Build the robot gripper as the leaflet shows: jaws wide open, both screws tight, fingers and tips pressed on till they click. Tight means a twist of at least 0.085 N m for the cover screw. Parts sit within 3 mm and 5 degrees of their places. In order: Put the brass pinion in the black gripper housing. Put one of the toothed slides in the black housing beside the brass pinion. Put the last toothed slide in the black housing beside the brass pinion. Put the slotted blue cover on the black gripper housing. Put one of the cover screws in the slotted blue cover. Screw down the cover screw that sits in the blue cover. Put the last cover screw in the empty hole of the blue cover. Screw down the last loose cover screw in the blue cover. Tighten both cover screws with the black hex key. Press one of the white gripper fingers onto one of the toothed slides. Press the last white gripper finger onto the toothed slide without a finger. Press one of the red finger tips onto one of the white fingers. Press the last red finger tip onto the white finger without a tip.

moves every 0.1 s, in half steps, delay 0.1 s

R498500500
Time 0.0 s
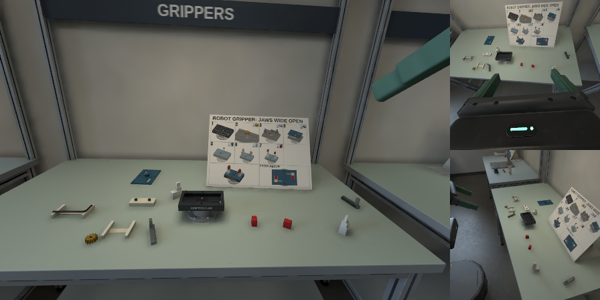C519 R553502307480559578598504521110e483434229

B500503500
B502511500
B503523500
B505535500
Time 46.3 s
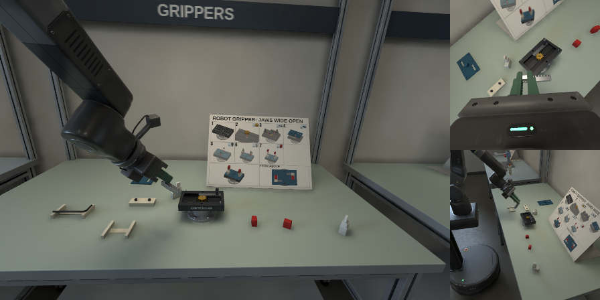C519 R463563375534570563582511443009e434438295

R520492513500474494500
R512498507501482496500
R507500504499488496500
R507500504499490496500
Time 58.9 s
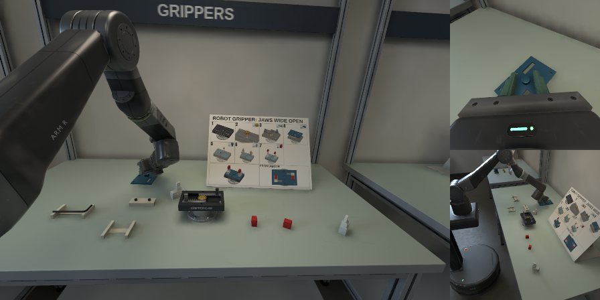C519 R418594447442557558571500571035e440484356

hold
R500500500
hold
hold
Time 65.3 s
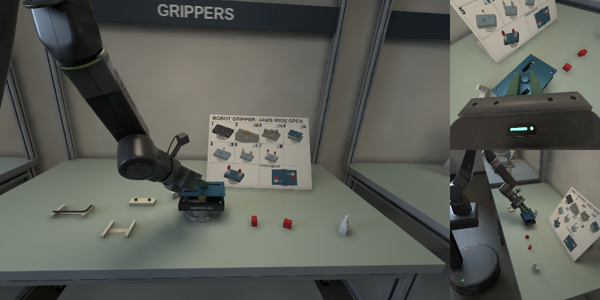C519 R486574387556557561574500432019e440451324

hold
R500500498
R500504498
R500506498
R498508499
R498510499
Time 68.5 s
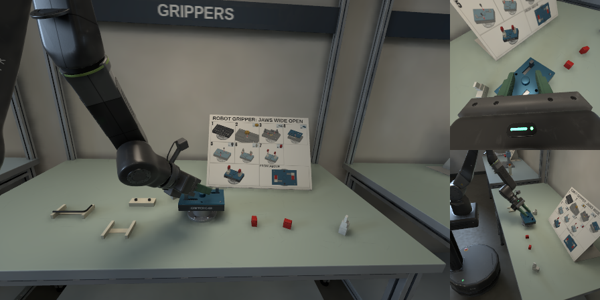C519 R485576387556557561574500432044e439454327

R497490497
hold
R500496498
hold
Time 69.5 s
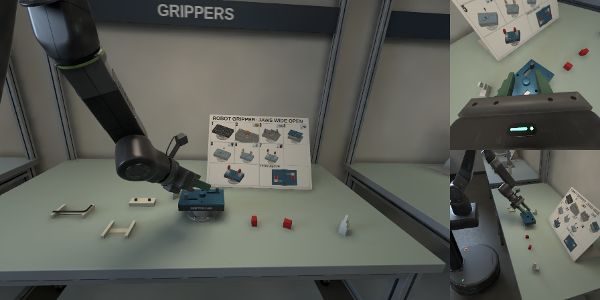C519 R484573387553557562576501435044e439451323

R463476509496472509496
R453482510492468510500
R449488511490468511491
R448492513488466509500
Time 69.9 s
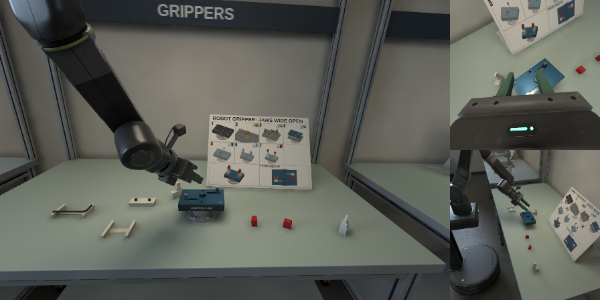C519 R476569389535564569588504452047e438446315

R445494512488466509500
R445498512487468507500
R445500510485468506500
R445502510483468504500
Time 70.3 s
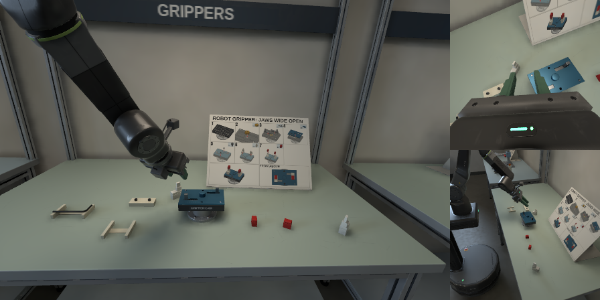C519 R464569392514572568597505474038e437444311

R447502509482468503496
R447506509482468501500
R448508507482470501495
R450510507481470499505
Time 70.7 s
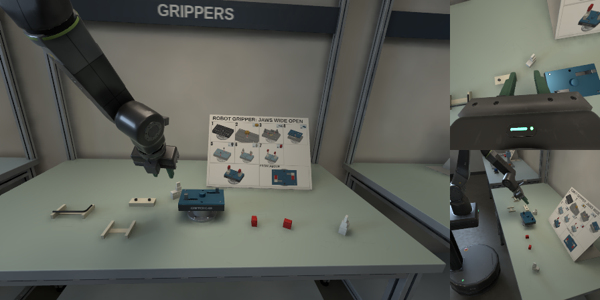C519 R453570394498581558600505498038e434444312

R452510506479470497500
R454512506478472495500
R456514505478474495500
R457516503478474493500
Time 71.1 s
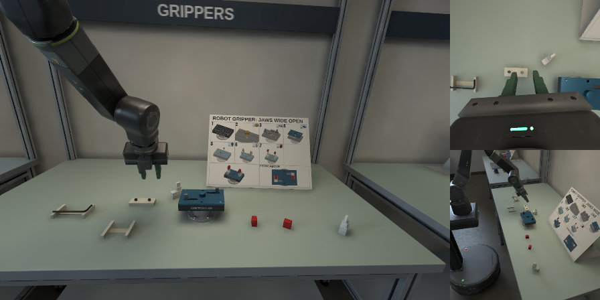C519 R442573395489590542598503519033e431446315

R460518504477474491503
R462520504477474491500
R465524501477474489496
R471526499476476487500
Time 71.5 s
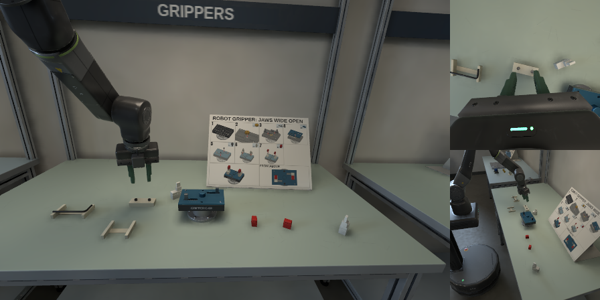C519 R433578396489597524593501538036e427450322

R473528499476478487500
R481530499479482489500
R489528497483486490500
R495520497488492493500
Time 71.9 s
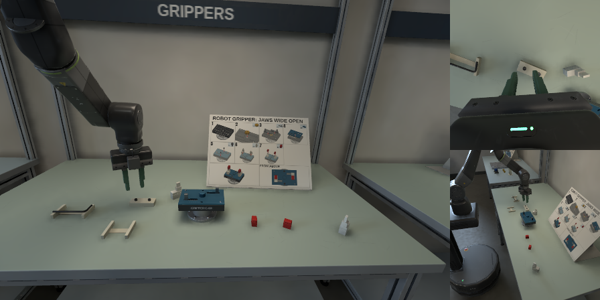C519 R428584396496600506586500551032e422456331

R497512497493496496500
R500506498497498497500
R501504498
hold
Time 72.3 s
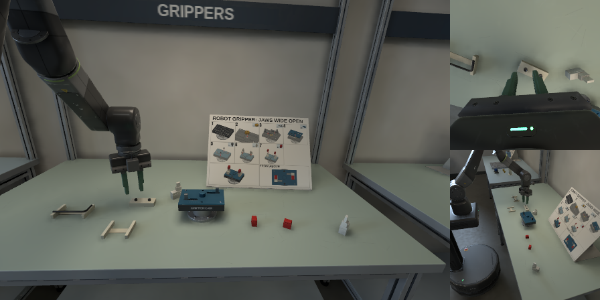C519 R428587396500600501584500554032e420459334

hold
R500498498
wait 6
R502498500
hold
hold
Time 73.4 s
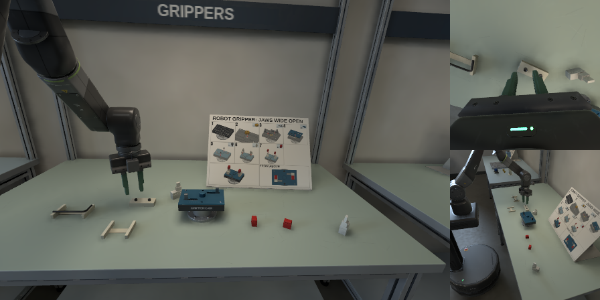C519 R428587396500600501584500554032e420459335

hold
R501510498498500500494
R504522499498500500492
R504530499
R501530498
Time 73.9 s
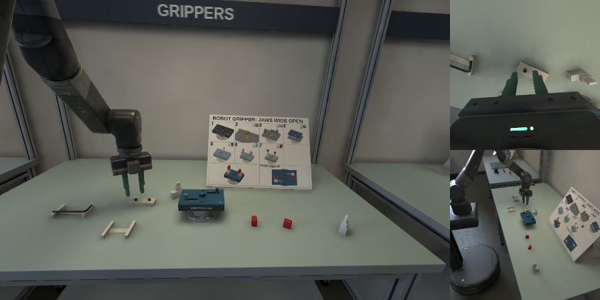C519 R428590396500600500584500554032e420461336

R500522498
R500514498
hold
hold
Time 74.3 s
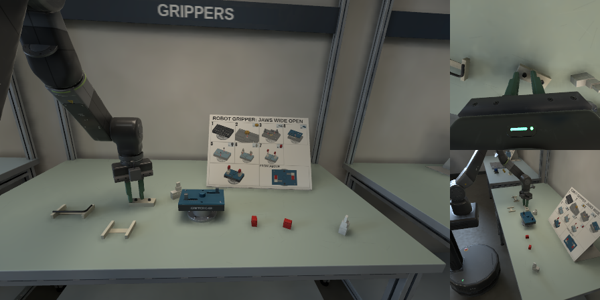C519 R429595396500600500584500554024e420463339

hold
R501498498500500500476
hold
hold
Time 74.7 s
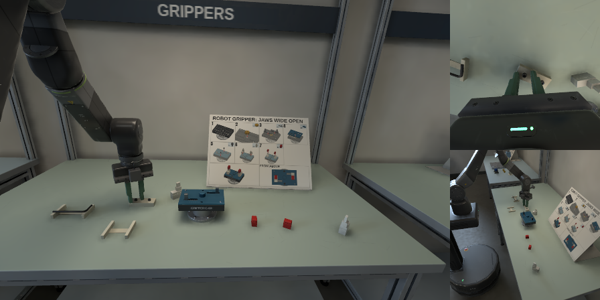C519 R429595396500600500584500554022e420463340

hold
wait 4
R500490500
R502478500502498500500
R512452497502492500500
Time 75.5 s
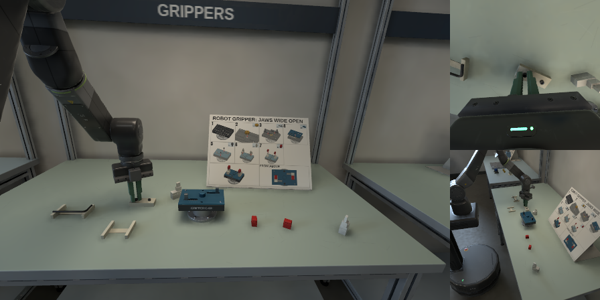C519 R429595396500600499584501554009e420463339

R524430498500484500500
R547426496500476500500
R569436495500472500500
R583446495500470500500
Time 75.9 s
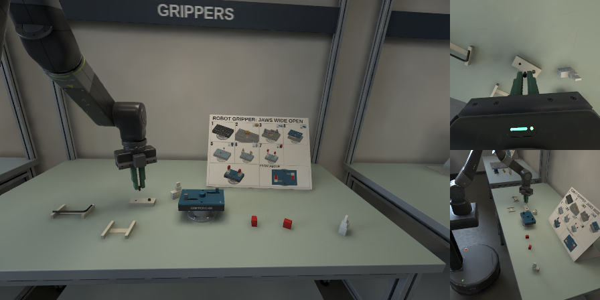C519 R434582396500600500577500564009e423457332

R591458493500468500500
R595468492500468498500
R596474494500468498500
R596482494500468500500
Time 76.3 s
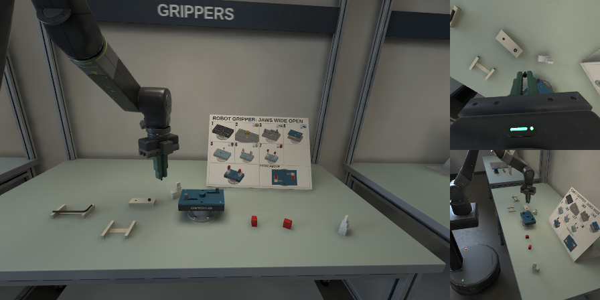C519 R454572395499600500560500580009e433453327

R597492492500466500500
R594502495500466498500
R583512495500468498500
R559526495500472498500
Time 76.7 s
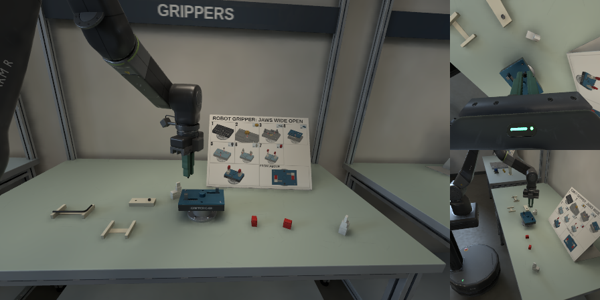C519 R475570395499600500538500593009e443455328

R536534495500478500500
R514528497500488500500
R503514497
R498504499
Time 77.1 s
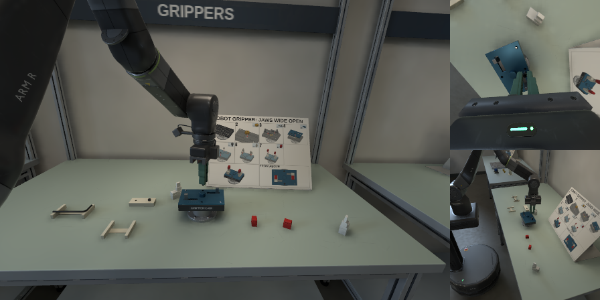C519 R484577394499600499522501598009e449459332

R498502499
hold
hold
hold
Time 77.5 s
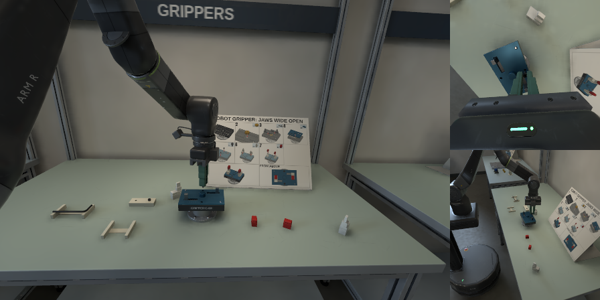C519 R484578394500600500522501598009e449459333

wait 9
R497498497
hold
hold
hold
hold
R498500499
R498500499502500500500
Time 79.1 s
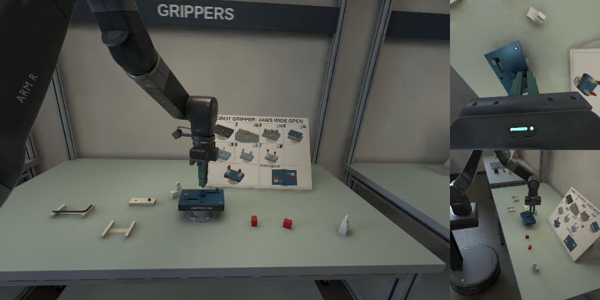C519 R484578394500600500522501598009e449459333

R498500499
R498502499
R498506499
R500510498
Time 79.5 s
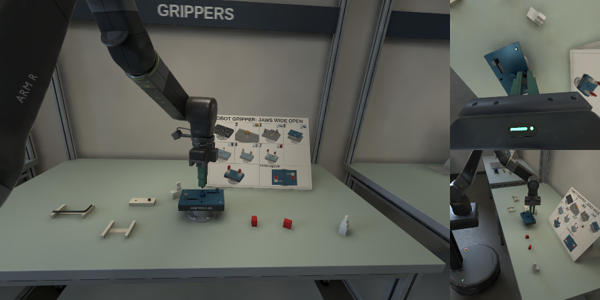C519 R484579394500600500522500598009e449459333

R500510498
R500508498
R500508498
R500510498
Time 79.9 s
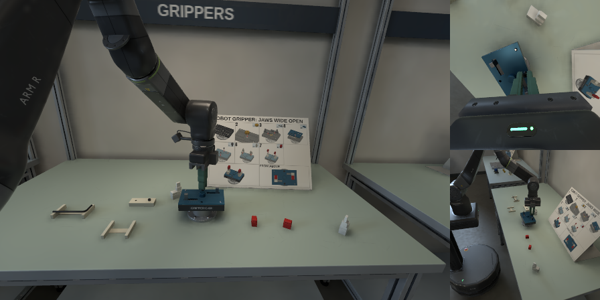C519 R484580394500600500522500598009e449460334

R500498498
hold
hold
hold
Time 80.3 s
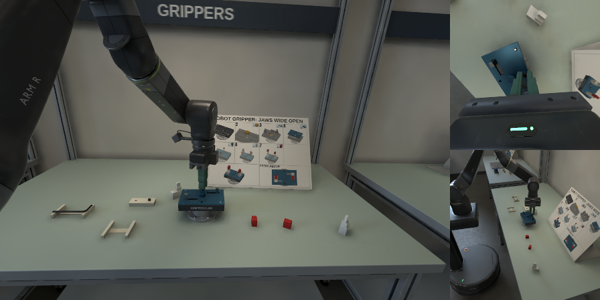C519 R484580394500600500522500598009e449460334

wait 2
R498498499
R498496500
R500496500
hold
R500502498
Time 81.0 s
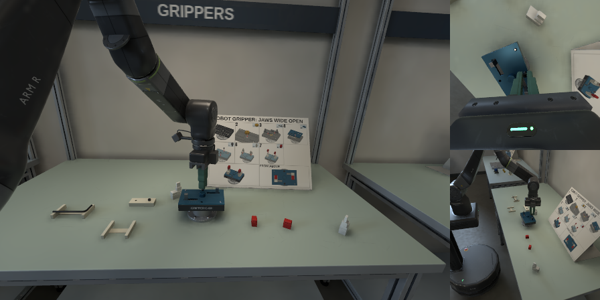C519 R484580394500600500522500598009e449460334

R500506498
R500508498
R500508498500500498500
R498508499
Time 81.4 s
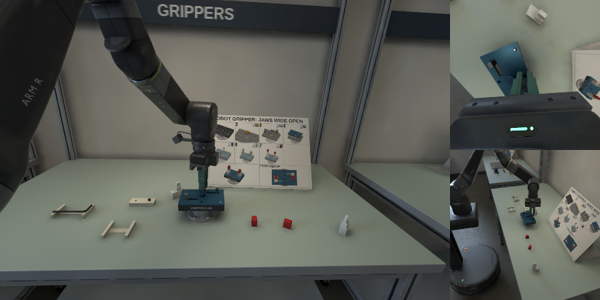C519 R484582394500600500522500598009e449461334

hold
R500498498
hold
hold
R498498499
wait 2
R498498499500538500500
R498498499500576500500
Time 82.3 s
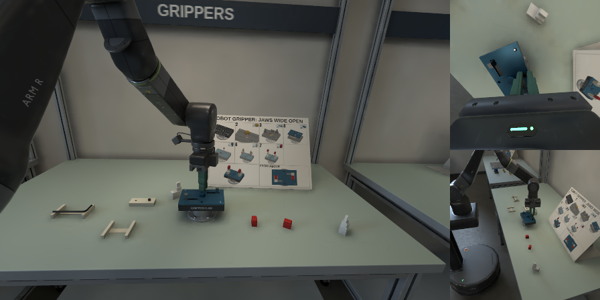C519 R484582394501600500522500598009e449461335

R498498499500588500500
R498498500500588500500
R498498500502588500500
R498498500502588500500
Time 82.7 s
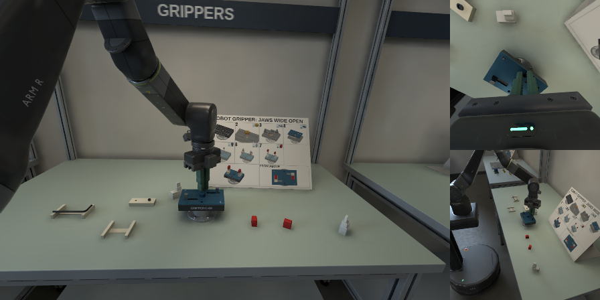C519 R484582394500600499575500566009e449461335

R500498500502588500500
R500498500502582500514
R500498500502552500507
hold
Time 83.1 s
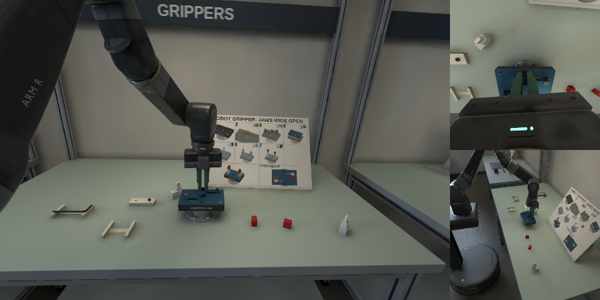C519 R484582394500600499600500507009e449461335

hold
R500498498500500500500
R500498498
hold
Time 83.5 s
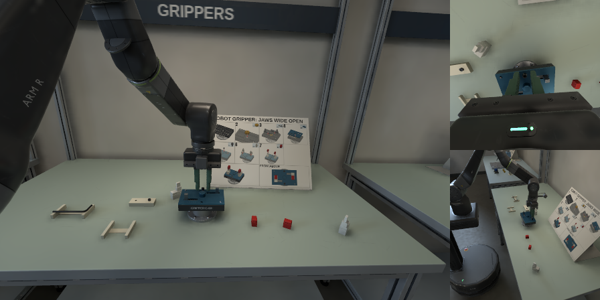C519 R484582394500600500600500499023e449461335

hold
hold
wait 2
R498498499500454500500
R498498499500408500500
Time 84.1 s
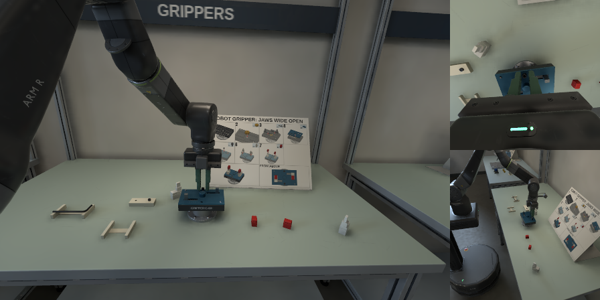C519 R484582394500600500600500503016e449461335

R500498498500394500500
R500500498500394500500
R500500498500392500500
R498498499500392500500
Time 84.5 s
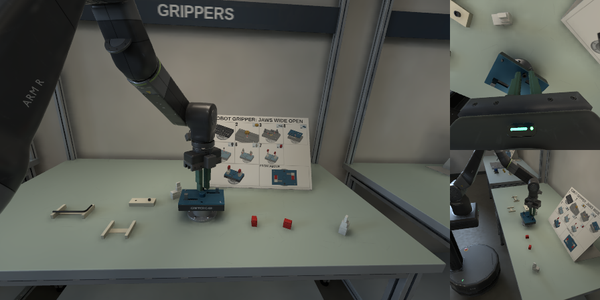C519 R484582394500600500567500574016e449461335

R498498499500392500500
R500498498500392500500
R500498498500394502500
R500498498500394502500
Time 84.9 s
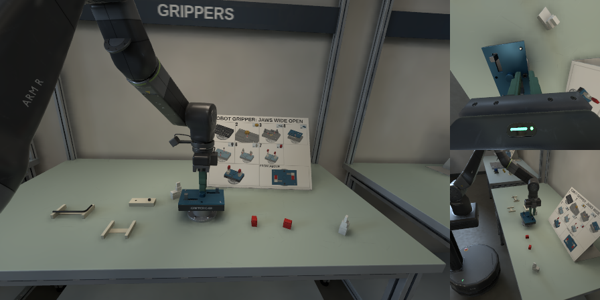C519 R484582394500600500491500600016e449461335

R500498498500392500500
R498498499500392500500
R498498499500392500500
R500498498500394500500
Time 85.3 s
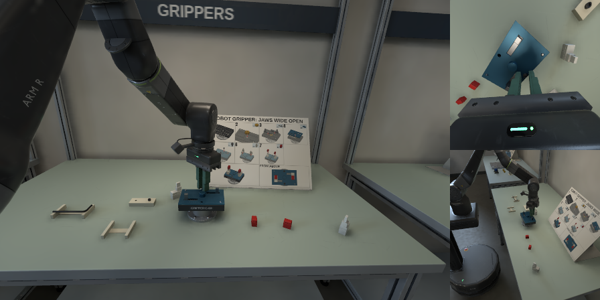C519 R484582394500600500421500561016e449461335

R500500498500394500500
R500500498500392500500
R498498499502392500500
R498498499502392500500
